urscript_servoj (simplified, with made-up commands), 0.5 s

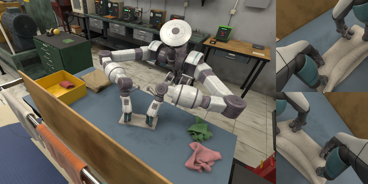R joints 125 38 -89 107 74 -65 32, 745 -7 29, -10 -9 -99, 76 64 -14, 34, tips 22 32 153, 30 86 154, 6 87 154. L joints 121 51 -85 127 57 -91 88, 665 146 27, -11 -2 -99, -97 -23 11, 35, tips 21 -31 153, 30 -87 154, 6 -87 154. Torso joints 266. Base. Camera 1312 462 825, -65 -45 -61, -60 80 5
right: servoj([2.1896, 0.6600, -1.5618, 1.8596, 1.2928, -1.1265, 0.5545])
right: rq_move(182)
right: set_thumb([0.022, 0.032, 0.153])
right: set_index([0.030, 0.086, 0.154])
right: set_middle([0.006, 0.087, 0.154])
left: servoj([2.1138, 0.8969, -1.4886, 2.2151, 0.9911, -1.5951, 1.5277])
left: rq_move(180)
left: set_thumb([0.021, -0.031, 0.153])
left: set_index([0.030, -0.087, 0.154])
left: set_middle([0.006, -0.087, 0.154])
set_torso([0.266])
set_base([0.000, 0.000, 0.0000])

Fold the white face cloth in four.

right: servoj([2.1776, 0.6849, -1.5566, 1.8868, 1.2713, -1.1026, 0.5632])
right: rq_move(141)
right: set_thumb([0.021, 0.024, 0.153])
right: set_index([0.030, 0.097, 0.154])
right: set_middle([0.007, 0.098, 0.154])
left: servoj([2.1063, 0.8997, -1.4921, 2.2384, 0.9692, -1.6004, 1.5469])
left: rq_move(137)
left: set_thumb([0.021, -0.023, 0.153])
left: set_index([0.030, -0.099, 0.154])
left: set_middle([0.006, -0.099, 0.155])
